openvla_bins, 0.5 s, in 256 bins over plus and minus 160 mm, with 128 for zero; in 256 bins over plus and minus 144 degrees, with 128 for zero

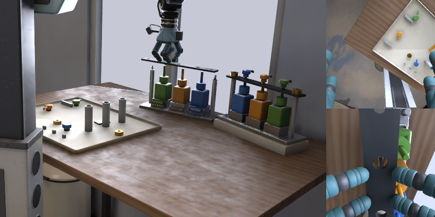R 13 -157 1639, -6 96 28, 50 -21 84, 22, tips 19 -19 109, 19 19 109, -19 19 109, -19 -19 109. L -472 -443 1531, -6 96 28, 99 8 -7, 112, tips 19 66 131, 19 -66 131, -19 -66 131, -19 66 131. Base. Camera 478, 6 -96 -28

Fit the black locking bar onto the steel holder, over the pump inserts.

127 128 128 128 128 128 16 128 131 125 128 124 123 128 124 122 128 132 123 128 128 128 128 128 128 255 128 128 128 128 128 128 128 128 128 128 128 128 128 128 128
